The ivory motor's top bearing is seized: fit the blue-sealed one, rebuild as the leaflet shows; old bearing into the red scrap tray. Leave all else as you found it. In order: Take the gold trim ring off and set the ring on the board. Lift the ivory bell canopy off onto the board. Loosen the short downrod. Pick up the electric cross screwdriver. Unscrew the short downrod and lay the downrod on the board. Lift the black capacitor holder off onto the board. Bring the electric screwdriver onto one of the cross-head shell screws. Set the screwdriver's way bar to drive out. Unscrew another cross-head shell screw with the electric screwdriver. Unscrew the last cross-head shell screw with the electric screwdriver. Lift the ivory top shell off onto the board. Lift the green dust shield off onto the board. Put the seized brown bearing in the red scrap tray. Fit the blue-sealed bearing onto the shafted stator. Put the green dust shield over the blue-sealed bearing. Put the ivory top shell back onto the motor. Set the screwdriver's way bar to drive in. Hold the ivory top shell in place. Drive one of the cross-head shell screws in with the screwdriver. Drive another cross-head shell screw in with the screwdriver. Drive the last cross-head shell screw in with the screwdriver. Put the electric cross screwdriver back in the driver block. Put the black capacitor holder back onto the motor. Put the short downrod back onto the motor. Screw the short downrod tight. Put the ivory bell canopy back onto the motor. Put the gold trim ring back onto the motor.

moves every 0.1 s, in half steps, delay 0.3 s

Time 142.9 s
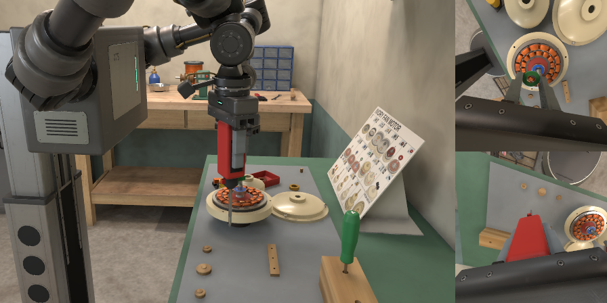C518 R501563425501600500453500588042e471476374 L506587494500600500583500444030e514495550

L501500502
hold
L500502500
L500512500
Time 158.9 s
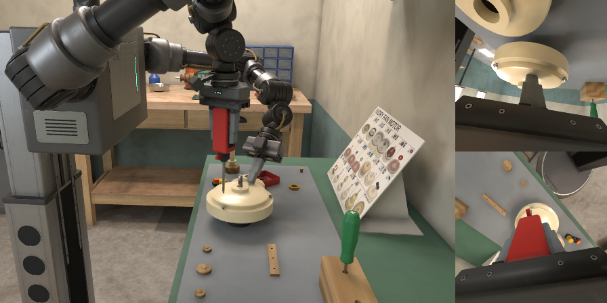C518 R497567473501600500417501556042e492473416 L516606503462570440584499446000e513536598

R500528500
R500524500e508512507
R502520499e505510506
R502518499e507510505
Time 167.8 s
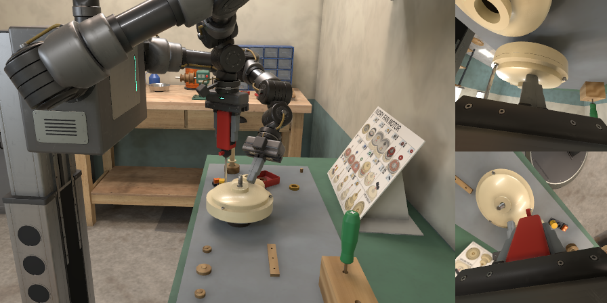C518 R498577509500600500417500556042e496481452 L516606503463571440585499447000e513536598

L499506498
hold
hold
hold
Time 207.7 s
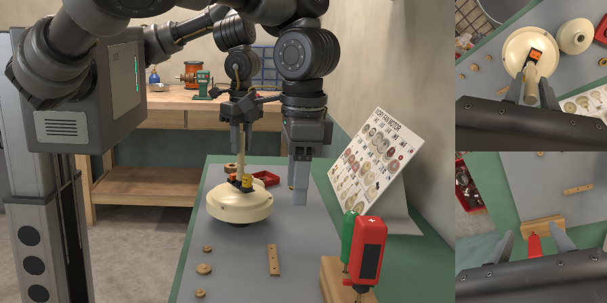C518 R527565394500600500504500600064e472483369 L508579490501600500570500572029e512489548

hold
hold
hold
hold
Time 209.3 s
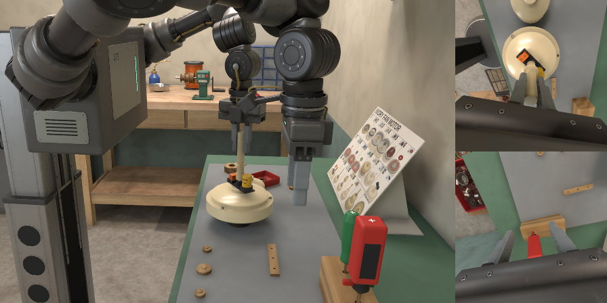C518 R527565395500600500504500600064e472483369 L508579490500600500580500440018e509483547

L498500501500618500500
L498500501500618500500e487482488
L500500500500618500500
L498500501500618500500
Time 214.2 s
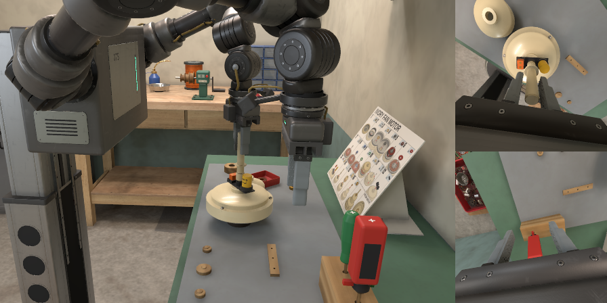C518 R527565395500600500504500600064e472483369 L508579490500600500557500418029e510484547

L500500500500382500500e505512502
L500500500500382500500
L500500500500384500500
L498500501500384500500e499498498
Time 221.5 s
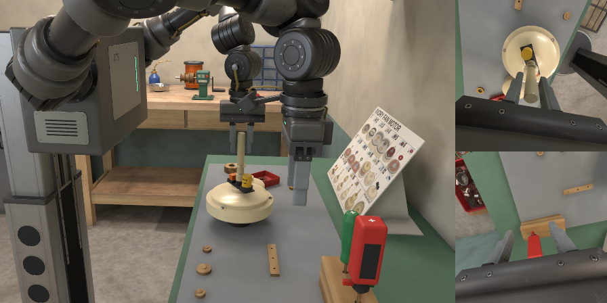C518 R527565394500600500504500600064e472484370 L508580490500600500401500487029e503474543

L498500501500388500500e513516507
L500500500500386500500
L500500500500386500500
L500500500500388500500e509516504
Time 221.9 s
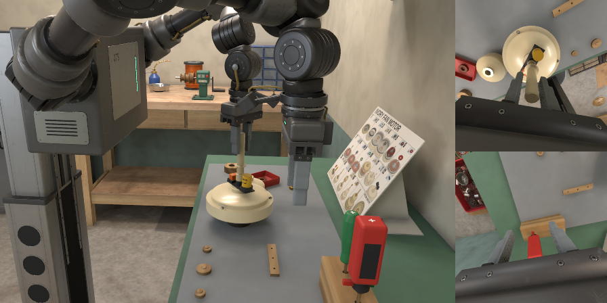C518 R527565394500600500504500600064e472484370 L508580490500600500440500420029e506478545

L500500500500388500500
L498500501500386500500
L498500501500386500500
L501500502500388500500e506514504
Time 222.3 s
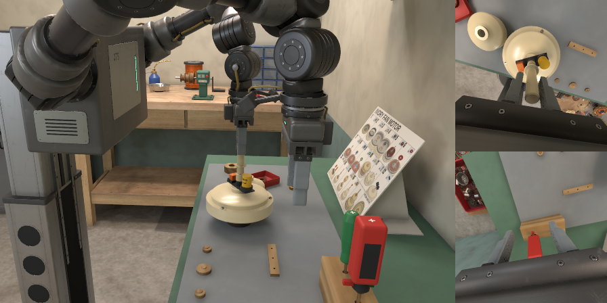C518 R527565395500600500504500600064e472483369 L508580490500600500516500401029e508481546

L500500500500388500500
L500500500500388500500
L499500498500386500500
L500500500501386502500e508514503
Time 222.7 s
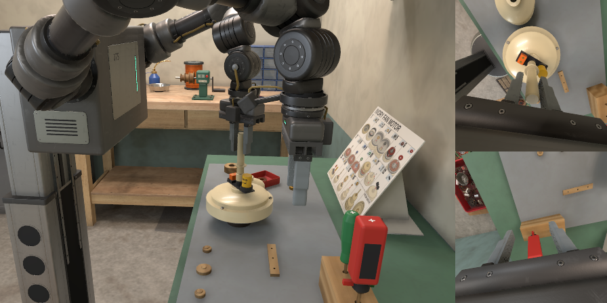C518 R527565395500600500504500600064e472484370 L508580491500600500588500452029e510485548

L500500500500388500500
L499500503500412500500
L498500501500452500500
hold
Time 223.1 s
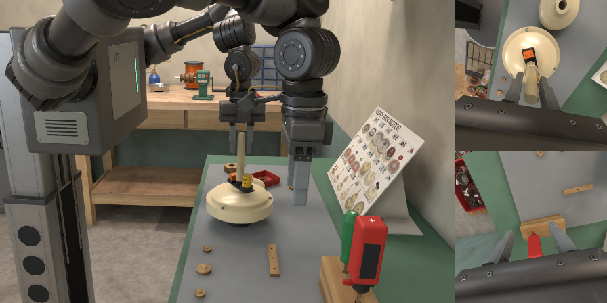C518 R527565394500600500504500600064e472483370 L508580490500600500598500520029e512488548

hold
L500500500500502500480
hold
hold
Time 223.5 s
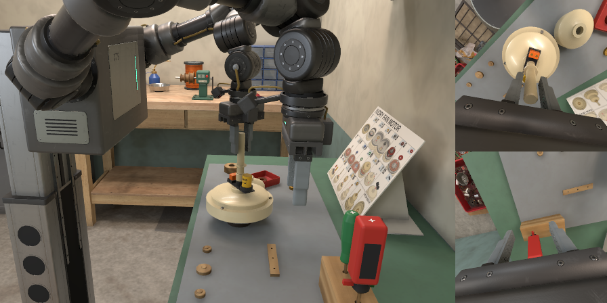C518 R527565395500600500504500600064e472483369 L508579490500600500582500558029e512490548

hold
L499500503500524500500
L499500503500566500500
L500500500500600500500e491482496
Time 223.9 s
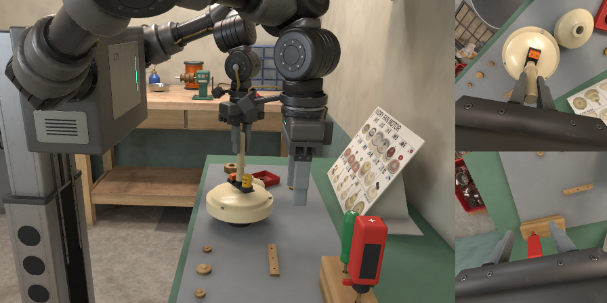C518 R527565394500600500504500600064e472483369 L508579490500600500582500557018e512490548

L500500500500610500500
L498500501502612499500
L498500501500612500500e490480494
L500500500500614500500
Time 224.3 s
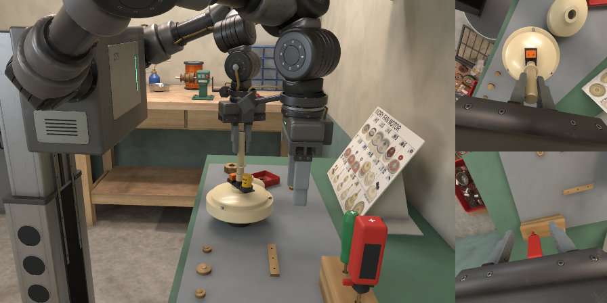C518 R527565394500600500504500600064e472483369 L508580491500600500598500521018e512489548

L498500501500614500500
L498500501502612499500
L498500501500612500500e488480495
L498500501501614502500
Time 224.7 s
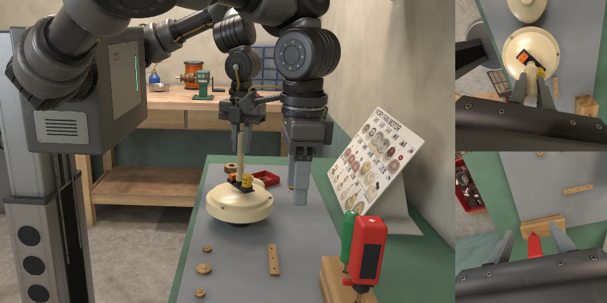C518 R527565394500600500504500600064e472483370 L508580490500600500583500444018e510485547

L498500501501614502500
L498500501502614499500
L499500503500612500500e487480491
L499500503500614500500
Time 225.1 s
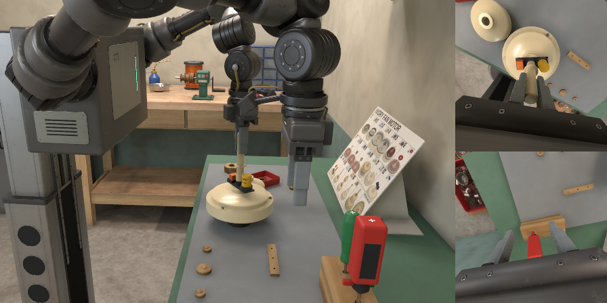C518 R527565394500600500504500600064e472484370 L508580490500600499519499402018e508481546

L498500501502612499500
L498500501502612499500
L501500502503612501500e487482487
L501500502503612501500
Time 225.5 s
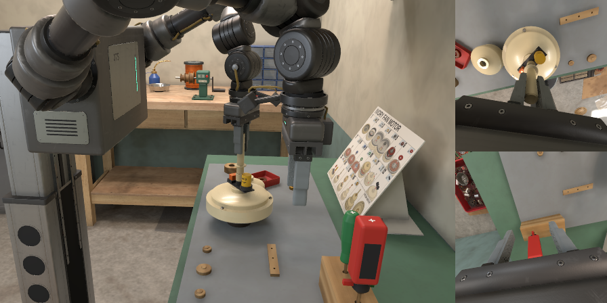C518 R527565394500600500504500600064e472483370 L508580490500600499442499418018e505477545

L499500503502612499500
L499500503502614499500
L499500503502614499500e481482485
L501500502502590499500
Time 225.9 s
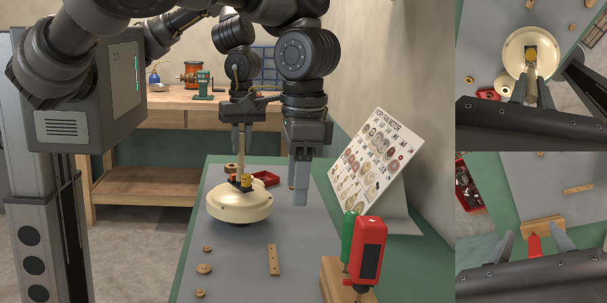C518 R527565394500600500504500600064e472483369 L508580490500600499400500494018e502473542

L501500502502548499500
hold
hold
hold
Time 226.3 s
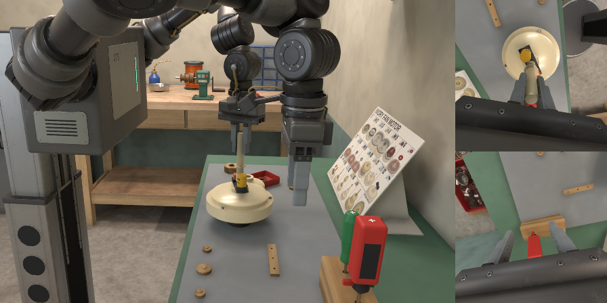C518 R527565394500600500504500600064e472484370 L508580490500600499417501555018e500471541

L501500502502500499511
hold
hold
hold
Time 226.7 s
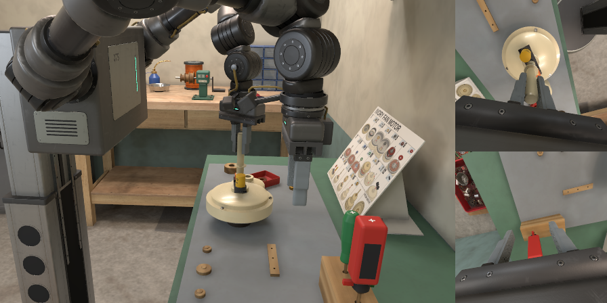C518 R527565394500600500504500600064e472484370 L508580490500600500421500561022e500471541

L498492501
L498482501
L500460500
L500432500
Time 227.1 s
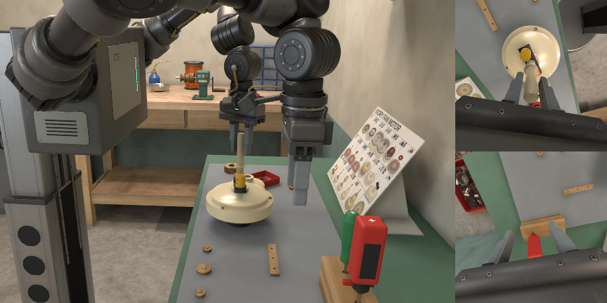C518 R527565394500600500504500600064e472484370 L508580491500600500421500561029e500471540

L500420504
L502424513
L505454529500500500506e479466533
L509490549
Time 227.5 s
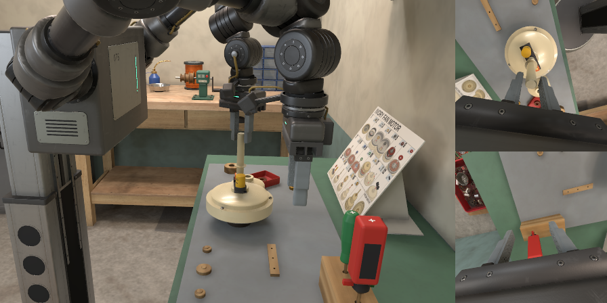C518 R527565394500600500504500600064e472484370 L508570491500600500421500561029e497466543

L513526570501500502512
L518546585
L520556593500500500506
L517558597e533538575
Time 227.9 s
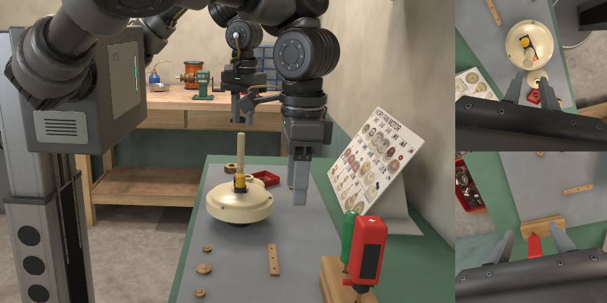C518 R526565394500600500504500600064e472483369 L509563498501600500421500561038e493459550

L515560593500500500507e544560588
L515562587e544572588
L513578570e547584571
L508594543e547592537
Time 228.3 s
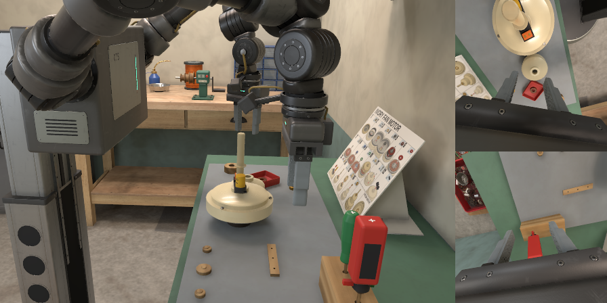C518 R527565395500600500504500600064e472483369 L513575519500600500421500561054e501468568

L505602518
L502598504e540592495
L499580498e531584500
L498556501e521562505
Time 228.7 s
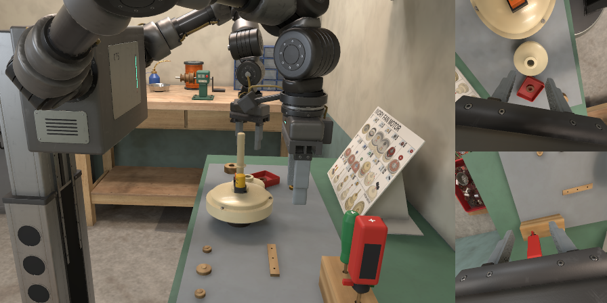C518 R527565395500600499504501600064e472483369 L515591529500600500421500561054e508482578

L501528502
hold
L499502498
hold
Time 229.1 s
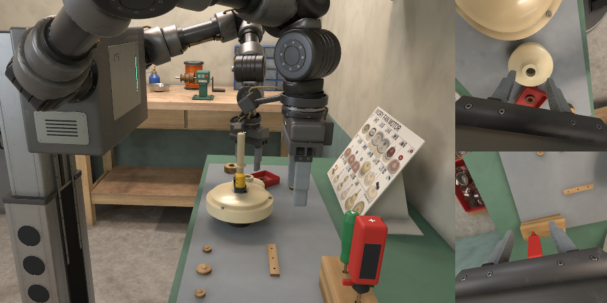C518 R527565394500600500504500600064e472484369 L515606529500600500421500561054e515498578

hold
hold
hold
hold
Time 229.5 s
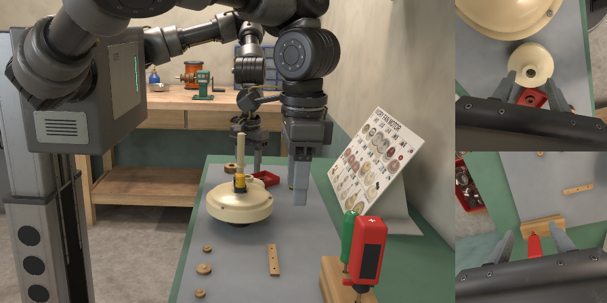C518 R527565394500600500504500600064e472483370 L515607529500600500421500561054e515499577

L500500500
hold
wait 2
L500508500
L500516500
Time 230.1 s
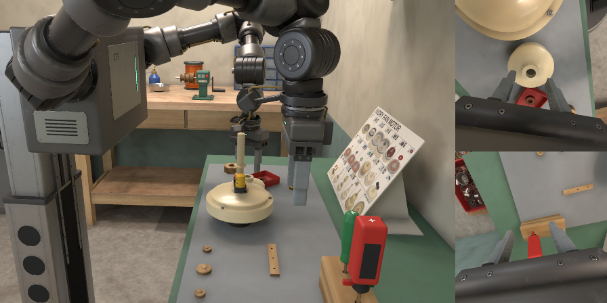C518 R527565394500600500504500600064e472483369 L516607529500600500421500561054e515499577

L500526500
L500530500e508534503
L500526500e507538505
L498520501e505530511
Le503518505
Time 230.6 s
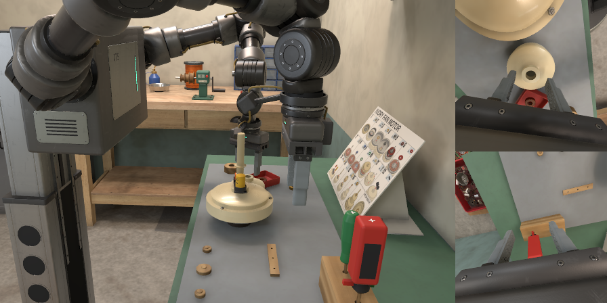C518 R527565394500600500504500600064e472483369 L515610529500600500421500561054e516502577

L500502500
hold
hold
L500500500500500500471
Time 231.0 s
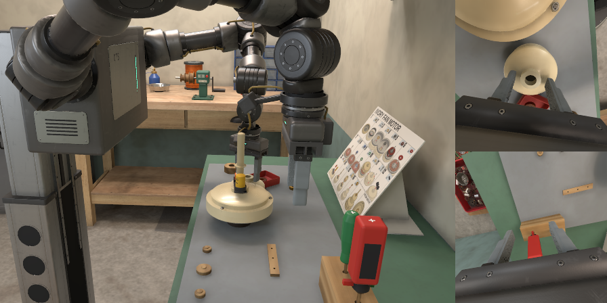C518 R527565395500600500504500600064e472483369 L515614529500600500420500561054e517508578

hold
hold
hold
hold
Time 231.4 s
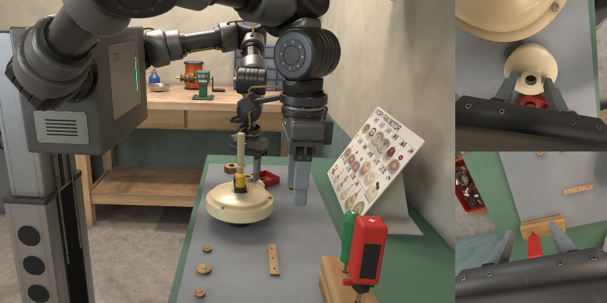C518 R527565394500600500504500600064e472483369 L516614529500600500421500561041e517508578

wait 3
L500488500
L500470500
L500440500
L498414501
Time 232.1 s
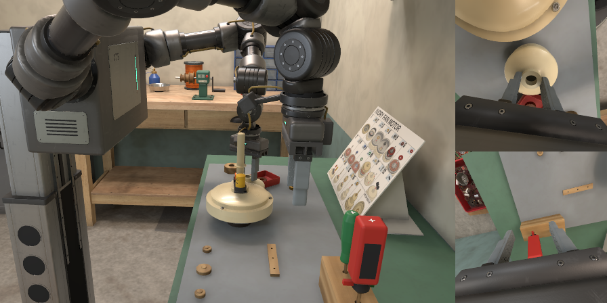C518 R527565395500600500504500600064e472483370 L516614529500600500421500561035e517508578

L500394500
L500386500e467412514
L500386500e462412513
L500386500
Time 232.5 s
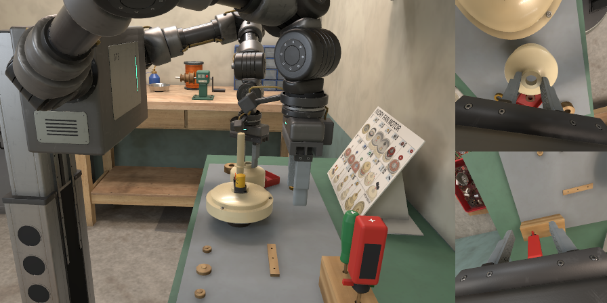C518 R527565395500600500504500600064e472483370 L515600529500600500421500561035e515500580

L498384496
L496388488
L493400463
L488414437
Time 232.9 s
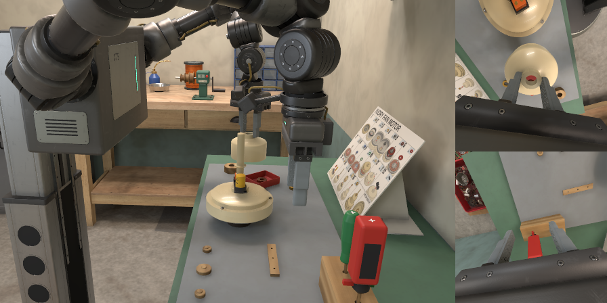C518 R527565394500600500504500600064e472483370 L515577529500600500420500561035e507482584

L485426416e477450429
L483432408e476454420
L482434406e475460419
L481434409e475464419
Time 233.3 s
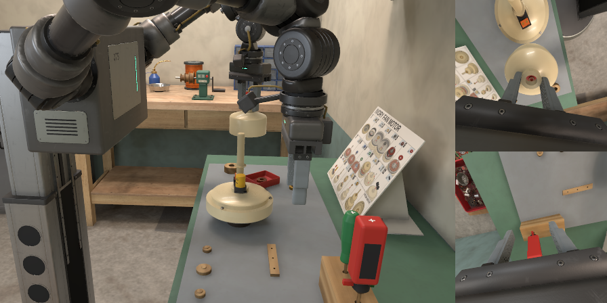C518 R527565395500600499504501600064e472483370 L514557520500600500420500561035e500470580

L482442415e475470423
L484458423
L489494443
L494528465
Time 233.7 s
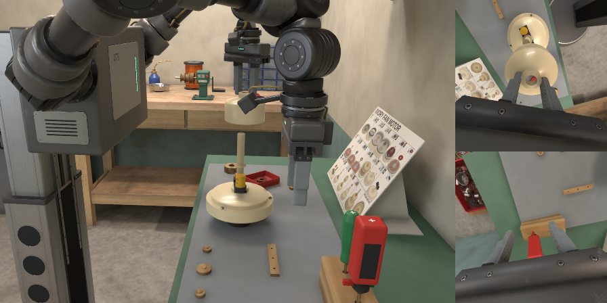C518 R527565394500600500504500600064e472483370 L510543501500600500421500561035e495461563

L497540486
L501534497
L501520502
hold
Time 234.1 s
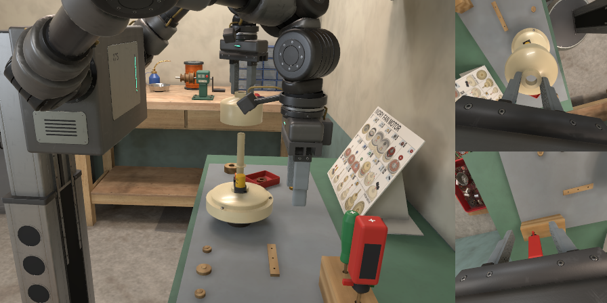C518 R527565394500600500504500600064e472483370 L508544490500600500420500561035e494460552

hold
hold
L501510502
L502524504
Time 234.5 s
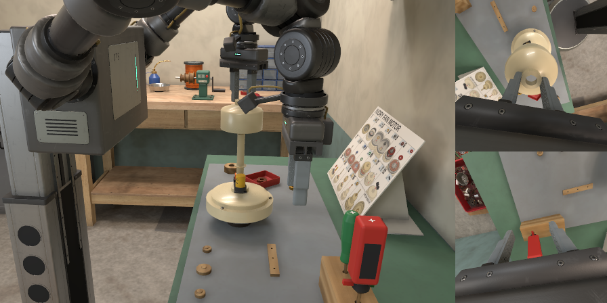C518 R527565395500600500504500600064e472483369 L508547490500600500421500561035e496463551

L502544504
L502558504
L501564502
L500558500
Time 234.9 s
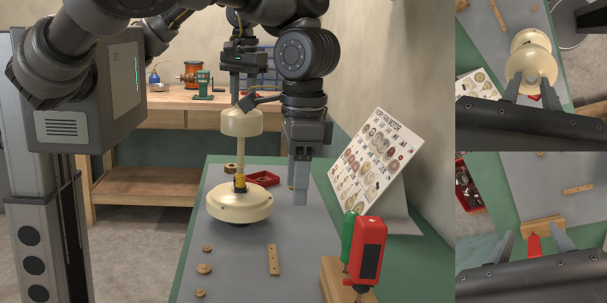C518 R527565395500600500504500600064e472483369 L508550490500600500421500561035e497464551

L500542500
L500528500
L498522501
L498526501
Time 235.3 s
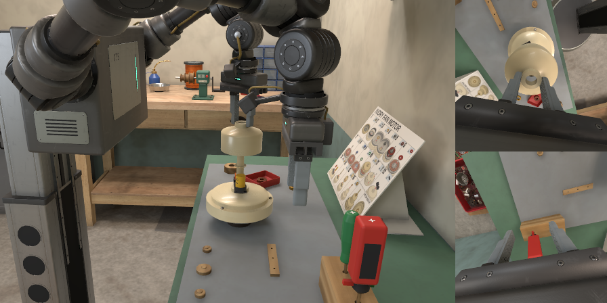C518 R527565394500600500504500600064e472483369 L508563491500600500421500561035e502471550

L498542501
L502552499
L500558500
L501558502e516534487
